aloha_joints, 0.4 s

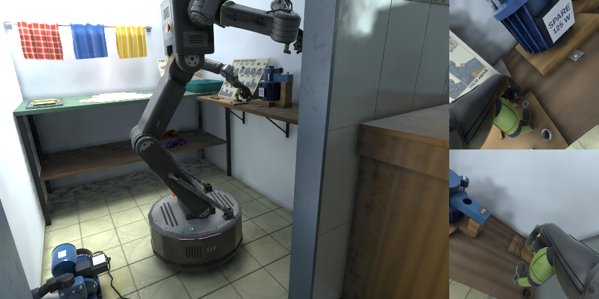R joints 62 50 -53 123 52 -90 51, 473 -184 1036, 0 0 -100, 99 13 0, 23, tips 17 21 106, 17 73 107, 6 44 74, -10 40 66, -21 39 60. L joints 29 57 -67 113 14 -57 68, 418 238 766, 0 1 -100, -100 3 0, 14, tips 18 -27 106, 17 -68 107, 7 -43 74, -10 -40 66, -22 -39 59. Torso joints 456. Base. Camera -329 -1296 1027, 35 88 -32, 93 -38 -3
[0.508, 0.987, -1.173, 1.965, 0.237, -0.989, 1.193, 0.14, 0.018, -0.027, 0.106, 0.017, -0.068, 0.107, 0.007, -0.043, 0.074, -0.010, -0.040, 0.066, -0.022, -0.039, 0.059, 1.087, 0.873, -0.921, 2.138, 0.906, -1.569, 0.898, 0.24, 0.017, 0.021, 0.106, 0.017, 0.073, 0.107, 0.006, 0.044, 0.074, -0.010, 0.040, 0.066, -0.021, 0.039, 0.060, 0.456, 0.000, 0.000, 0.000]

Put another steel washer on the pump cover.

[0.498, 0.977, -1.172, 1.951, 0.216, -0.988, 1.204, 0.11, 0.018, -0.031, 0.107, 0.017, -0.063, 0.108, 0.007, -0.043, 0.074, -0.010, -0.040, 0.066, -0.021, -0.039, 0.059, 1.087, 0.872, -0.921, 2.137, 0.906, -1.569, 0.897, 0.25, 0.017, 0.020, 0.106, 0.017, 0.074, 0.108, 0.006, 0.044, 0.074, -0.010, 0.040, 0.066, -0.021, 0.039, 0.060, 0.456, 0.000, 0.000, 0.001]
